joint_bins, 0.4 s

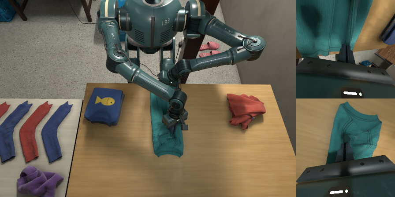R joints 99 -11 -108 54 -88 71 -144, 576 100 30, 33 0 -94, 47 -87 16, 4. L joints 104 43 -110 129 -85 47 -96, 333 39 26, 0 -49 -87, 3 -87 49, 2. Torso joints 256. Base. Camera 804 -35 859, -43 2 -90, 1 100 2

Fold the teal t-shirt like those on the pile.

129 125 130 122 130 130 124 13 129 127 129 128 129 129 129 8 128 128 128 128
